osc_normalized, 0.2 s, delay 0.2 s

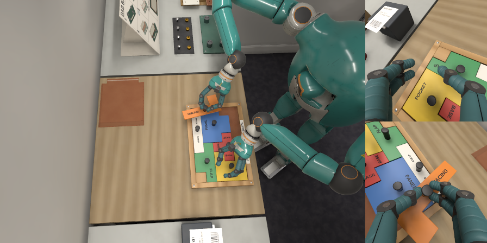R 496 -206 82, 65 17 -74, 47 -86 21, 10, tips 0 -14 145, 12 14 147, -12 11 146. L 595 54 98, 69 16 -71, 0 -97 -22, 40, tips 0 29 146, 12 -28 147, -12 -28 147. Base. Camera 899 208 1158, -24 -35 -91, -84 54 2

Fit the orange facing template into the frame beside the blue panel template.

[-0.059, 0.063, -0.001, -0.002, -0.002, 0.238, 1.00, 0.000, 0.000, 0.000, 0.000, 0.000, 0.000, 0.000, 0.000, 0.000, 0.000, 0.000, 0.000, 0.000, 0.000, 0.000, 0.36, 0.000, 0.000, 0.000, 0.000, 0.000, 0.000, 0.000, 0.000, 0.000, 0.000, 0.000, 0.000]
